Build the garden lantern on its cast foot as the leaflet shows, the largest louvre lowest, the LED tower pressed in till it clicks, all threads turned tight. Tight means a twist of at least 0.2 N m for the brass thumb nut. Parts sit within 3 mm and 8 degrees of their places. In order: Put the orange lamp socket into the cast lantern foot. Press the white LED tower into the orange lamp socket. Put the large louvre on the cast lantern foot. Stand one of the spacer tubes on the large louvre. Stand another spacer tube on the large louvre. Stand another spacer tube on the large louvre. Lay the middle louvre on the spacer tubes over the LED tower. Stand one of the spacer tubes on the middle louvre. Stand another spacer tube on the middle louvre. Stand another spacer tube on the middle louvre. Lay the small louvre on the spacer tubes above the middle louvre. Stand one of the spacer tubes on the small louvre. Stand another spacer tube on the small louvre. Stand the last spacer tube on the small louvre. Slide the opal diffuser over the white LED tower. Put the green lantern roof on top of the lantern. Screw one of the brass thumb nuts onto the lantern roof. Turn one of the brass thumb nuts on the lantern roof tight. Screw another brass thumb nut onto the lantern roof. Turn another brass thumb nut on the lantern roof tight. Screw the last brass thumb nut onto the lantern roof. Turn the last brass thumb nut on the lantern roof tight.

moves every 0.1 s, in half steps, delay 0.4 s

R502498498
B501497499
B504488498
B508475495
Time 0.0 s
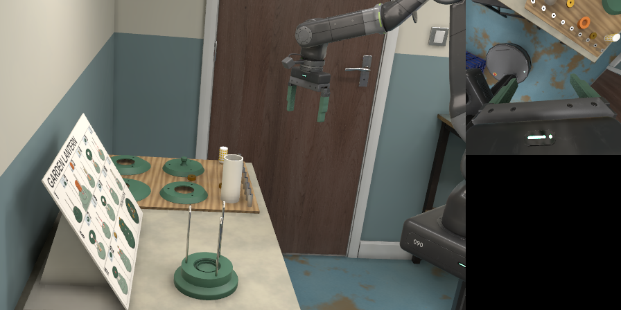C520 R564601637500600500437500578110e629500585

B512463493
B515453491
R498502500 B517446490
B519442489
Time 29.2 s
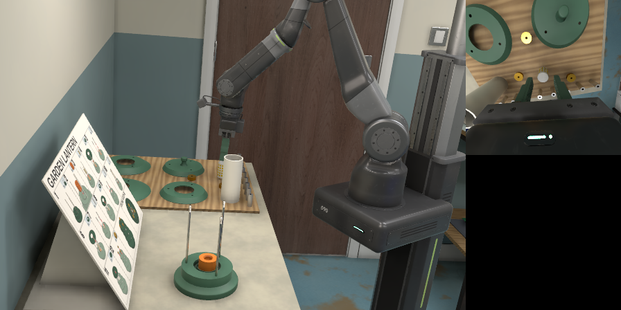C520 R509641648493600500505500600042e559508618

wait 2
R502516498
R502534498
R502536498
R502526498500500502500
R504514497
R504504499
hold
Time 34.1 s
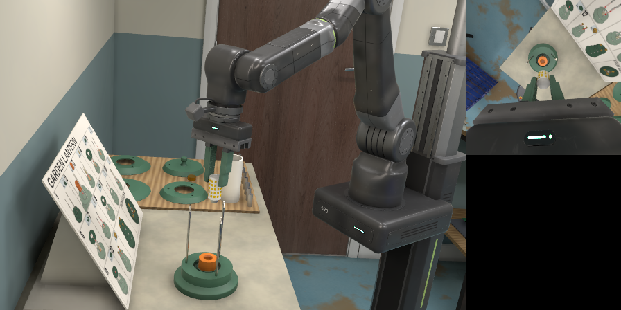C520 R504607509496600495417500555024e574509561

R502552502500498500500
R502528502
R502510502
hold
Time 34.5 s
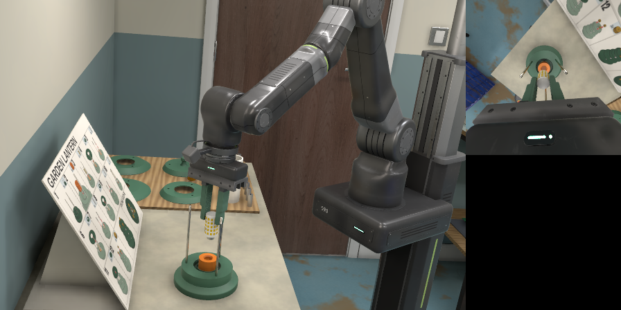C520 R503627508496600494416500555024e568515554

R500498502
hold
hold
hold
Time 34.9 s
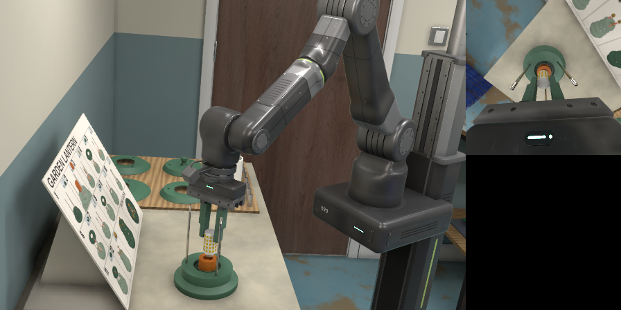C520 R504635508497600494416500554024e566518552

hold
R501498504
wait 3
R500502500
R500508500
R502510502
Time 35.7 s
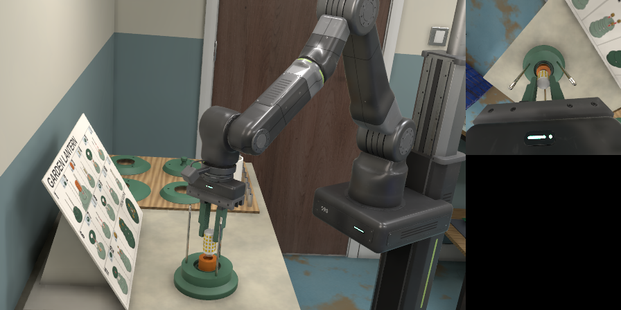C520 R503635508497600494416500554024e566518552

R502508502
hold
hold
hold
R500506502
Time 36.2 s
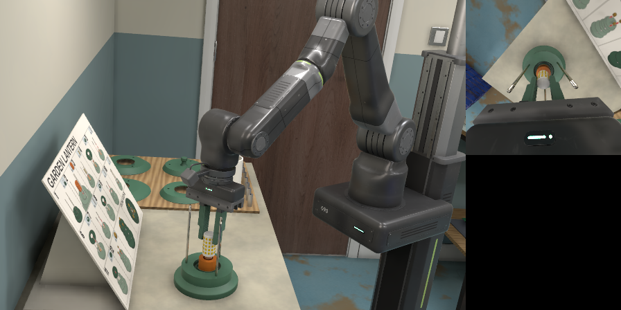C520 R503636508497600494416500554024e565519551

R500512502
R502516502
R502518502
R502518502
R502518502
